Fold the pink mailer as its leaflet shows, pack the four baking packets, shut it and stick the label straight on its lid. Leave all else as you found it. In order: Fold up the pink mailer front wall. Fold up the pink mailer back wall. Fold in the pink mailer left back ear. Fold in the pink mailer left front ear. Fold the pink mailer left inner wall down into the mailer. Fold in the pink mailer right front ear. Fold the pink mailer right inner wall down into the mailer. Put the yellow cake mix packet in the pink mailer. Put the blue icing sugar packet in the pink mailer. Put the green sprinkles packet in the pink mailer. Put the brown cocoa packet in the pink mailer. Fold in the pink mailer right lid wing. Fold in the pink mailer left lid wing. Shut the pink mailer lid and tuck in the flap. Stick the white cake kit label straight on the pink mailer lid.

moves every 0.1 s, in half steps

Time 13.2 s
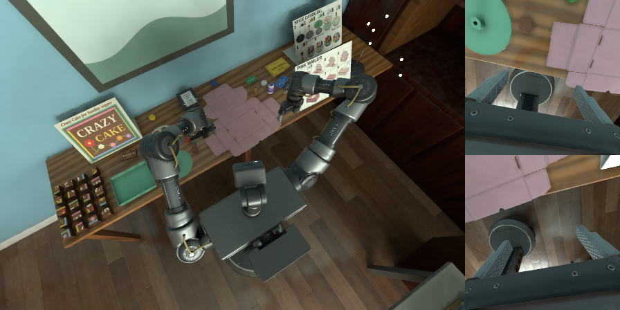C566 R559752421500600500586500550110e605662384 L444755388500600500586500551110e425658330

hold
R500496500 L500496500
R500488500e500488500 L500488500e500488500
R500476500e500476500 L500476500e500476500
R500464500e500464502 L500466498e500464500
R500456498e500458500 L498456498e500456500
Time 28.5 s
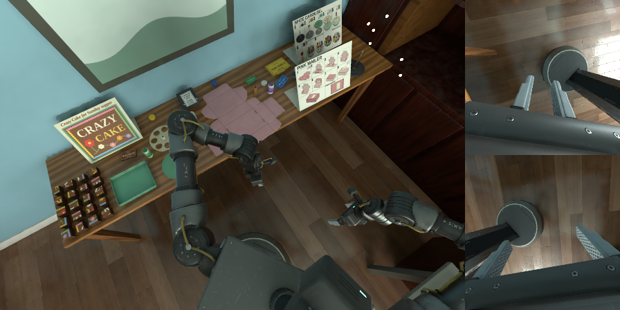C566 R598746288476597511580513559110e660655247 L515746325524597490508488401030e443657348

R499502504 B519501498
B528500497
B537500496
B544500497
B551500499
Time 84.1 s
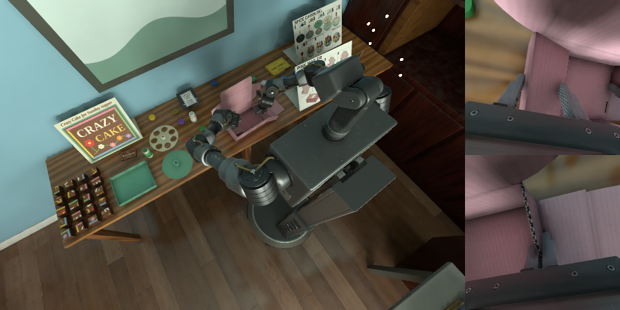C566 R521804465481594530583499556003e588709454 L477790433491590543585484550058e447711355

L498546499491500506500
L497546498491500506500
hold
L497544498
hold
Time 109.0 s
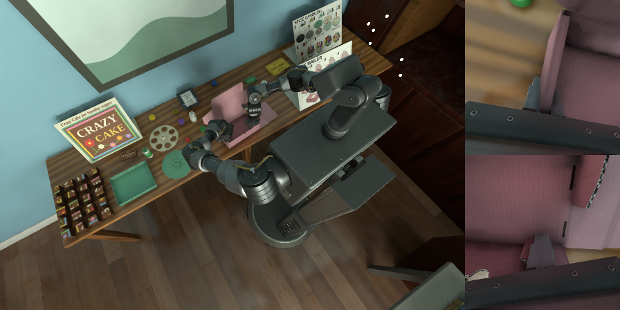C566 R510798435497600504563499578000e565707444 L461803416478593531582501557009e442714347

R519434573503506502500e534448549
R529422561503506502500e538430554
R543434558502508501500e549438552
R554456567500512500500e561456546
R561480577498514499500
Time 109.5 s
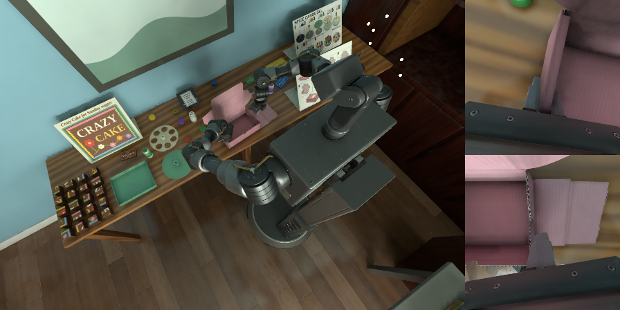C566 R520783451496600506569499573000e576694456 L461803416478593531582501557009e442714347

R564490584500514500500
R568508579498512499500
R568522574497514498500
R567540569495514497500
R568550564494514494500
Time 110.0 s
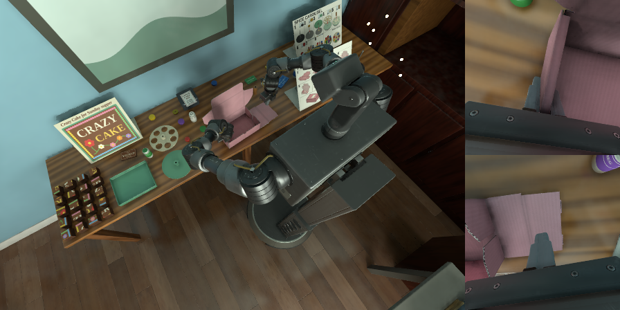C566 R537787469497600504577499564000e592693462 L461803416478593531582501557009e442714347

R566556559494514494500
R561554556494514494500
R542536538
R516516516
hold
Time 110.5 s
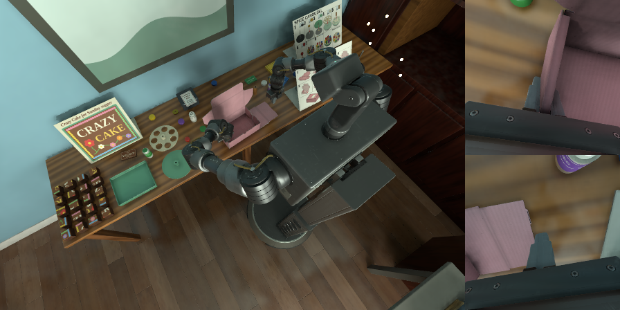C566 R548796478501600501581499558000e597697461 L461803416478593531582501557009e442714347

hold
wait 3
R496500502
hold
hold
hold
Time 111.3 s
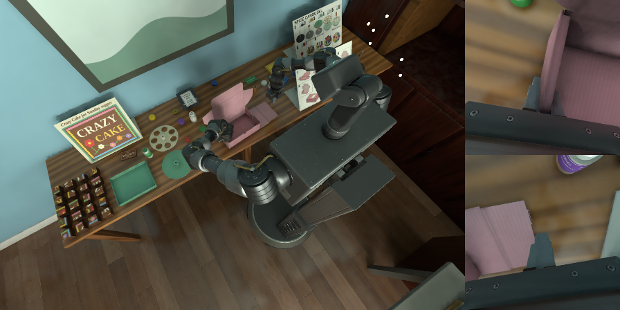C566 R548795478501600501581499558000e597697461 L461803416478593531582501557009e442714347

R497530498499502497500
R494554494499504497500
R496560492
R495540497
R494520498
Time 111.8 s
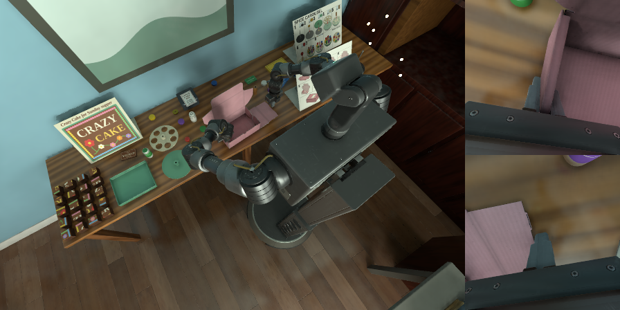C566 R547805477502600501582498557000e593703458 L461803416478593531582501557009e442714347

R492508497
R489502498
R491502496
R489502495
R489502498
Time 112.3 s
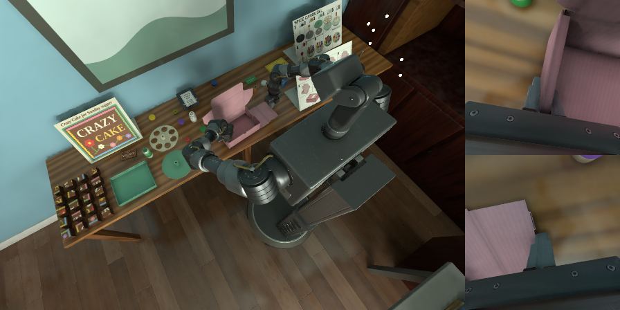C566 R546805476502600501582498557000e592704458 L461803416478593531582501557009e442714347

R491494499499500502500
R489484498496500507500
R488474497492500516500
R486468493487500527500
R481468489484498535500
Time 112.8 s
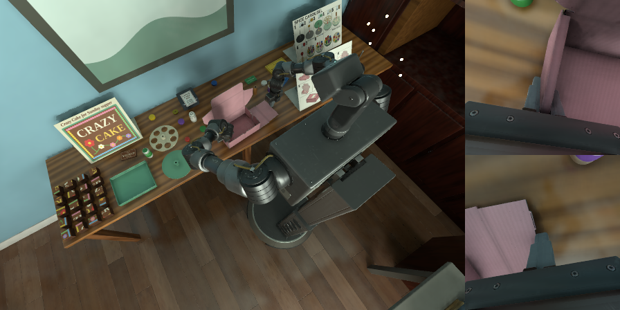C566 R545801476493600497582507557000e599702460 L461803416478593530582501557009e442714347

R474468485483498539514
R466470479485496540507
R458468477488496540519e563500499
R451462472491494542500
R451460472494494542535 L496520499
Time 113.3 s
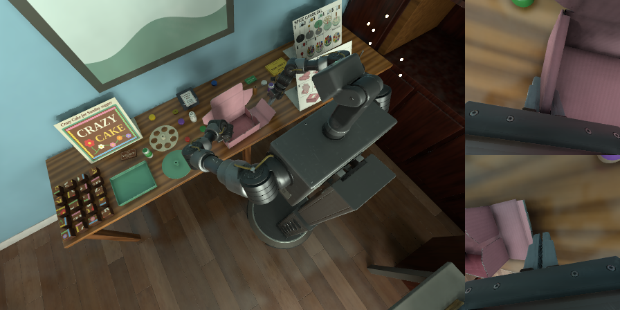C566 R539792472462592486573539556007e616702461 L461803416478593530582501557009e442714346

R455462474495494543500
R456466476495492543539 L496520499
R453480469498492542500
R446494462500492539528 L496520499
R437510451500492532500
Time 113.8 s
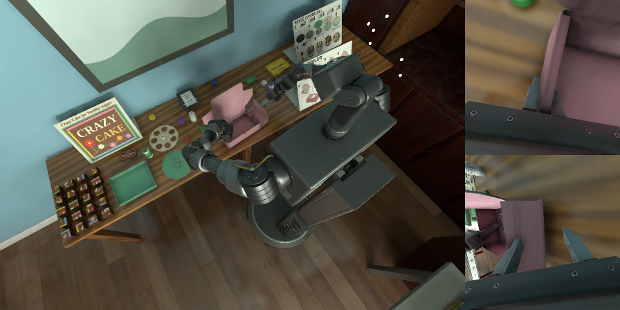C566 R528786465434573482552562559075e626707457 L461803416478593530582501557009e442714346

R426514445497492522495
R420508444496494514500e453532488
R419498446497496508484e450520493
R430494453504502493500
R443498462513508480482
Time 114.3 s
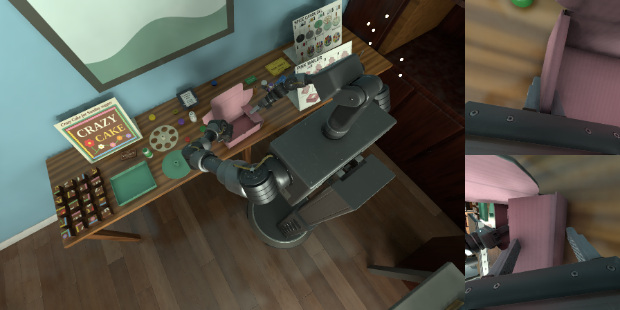C566 R511786451428566479544567560079e616714454 L461803416478593530582501557009e442714346

R464504478521512473500
R479512491524514471500
R490514501526516469485
R494514501526514469495
R496516502526514469500
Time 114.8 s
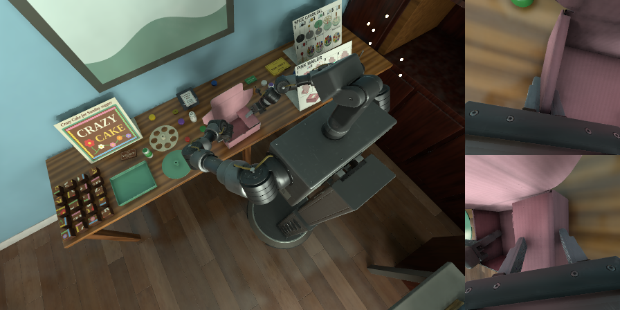C566 R506787448444583501564542564056e605713455 L461803416478593530582501557009e442714346

R496520502524514471500
R496524502521514476500e436498491
R496528502516510479500
R496532502512508482500
R497534501511508481500
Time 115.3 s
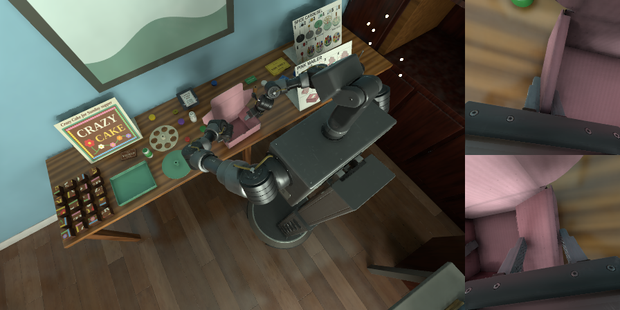C566 R506792448462590521576518562056e591713452 L461803416478593530582501557009e442714346

R497544501514512476500
R497548501518514473500
R496534502512510482500
R499516502
hold
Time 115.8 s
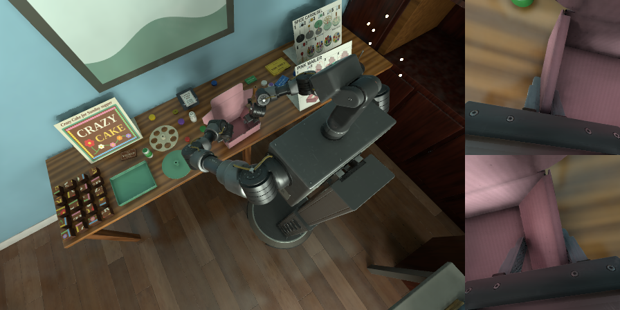C566 R505800448477592532582500557056e578716445 L461803416478593530582501557009e442714347

hold
hold
hold
R504502505501500498484
R511502509501500498467
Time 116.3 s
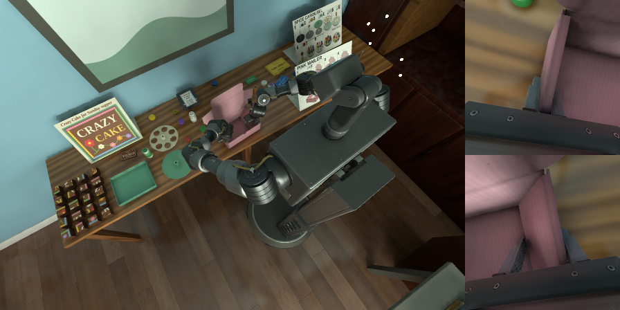C566 R506800448478592532582500557057e579716445 L461803416478593530583501556009e442714346

R514502514
R516500516498500499460
R514502514498500499490
R511502512500500500490
R506504509501500498490
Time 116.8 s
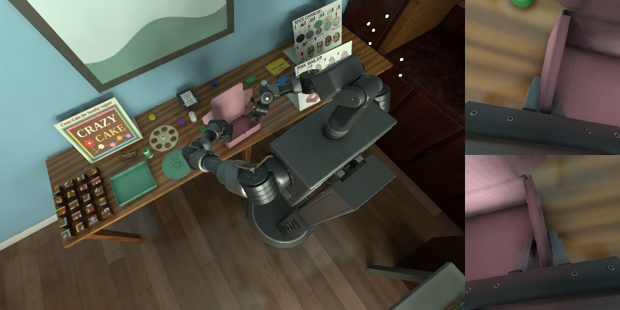C566 R510800451477592532582501557028e583716447 L461803416478593530582501557009e442714346

R501504506501500498480
hold
hold
hold
hold
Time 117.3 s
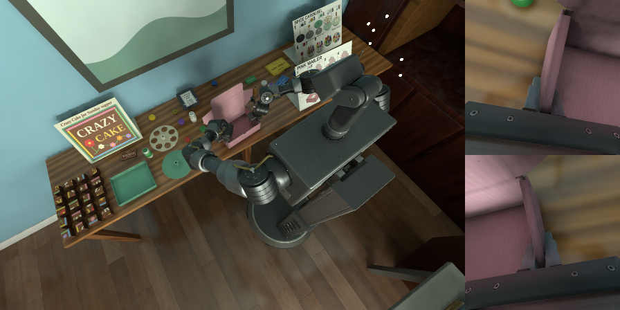C566 R510800451478592532582500557009e583716447 L461803416478593530582501557009e442714347

R499514502
R499522502
R499528502e495502497
R499530502e493504496
R499530502498500499497
